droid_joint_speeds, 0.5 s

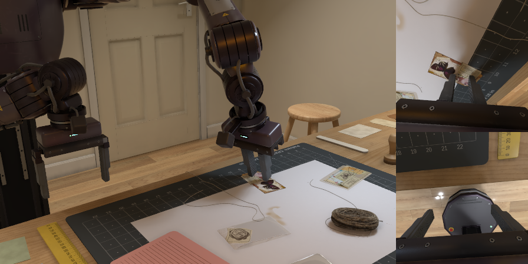R joints 8 -6 -43 106 2 -115 41, 372 47 773, 0 0 -100, 0 -100 0, 110. L joints 94 37 -118 68 -80 0 47, 543 373 768, -8 30 -95, -96 -26 0, 24. Torso joints 639. Camera 1131 -170 1135, -78 53 -33, 56 83 -3

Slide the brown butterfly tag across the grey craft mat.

[0.00, 0.00, 0.00, 0.01, 0.00, -0.01, 0.00, 0.00, 0.16, 0.09, -0.21, 0.29, 0.07, 0.08, 0.24, 0.78, -0.005]
